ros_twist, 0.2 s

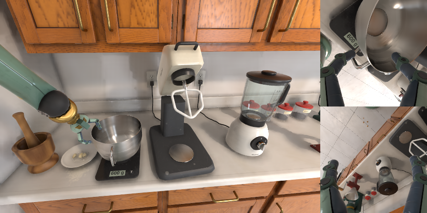R 359 5 642, 0 0 -100, 0 100 0, 83, tips 0 -50 96, 0 49 97. L 243 478 204, 46 9 -88, 87 18 47, 43, tips 0 27 96, 0 -27 97. Camera 99 61 506, 68 57 -46, 64 -77 0

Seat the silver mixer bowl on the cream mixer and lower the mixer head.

right_twist: {linear: {x: -0.001, y: -0.001, z: 0.000}, angular: {x: 0.00, y: 0.00, z: 0.00}}
right_gripper: {position: 0.083}
right_thumb: {thumb_x: 0.000, thumb_y: 0.000, thumb_z: 0.000}
right_index: {index_x: 0.000, index_y: 0.000, index_z: 0.000}
left_twist: {linear: {x: 0.004, y: 0.007, z: -0.104}, angular: {x: -0.01, y: 0.01, z: 0.04}}
left_gripper: {position: 0.033}
left_thumb: {thumb_x: 0.000, thumb_y: -0.025, thumb_z: 0.000}
left_index: {index_x: 0.000, index_y: 0.026, index_z: 0.000}
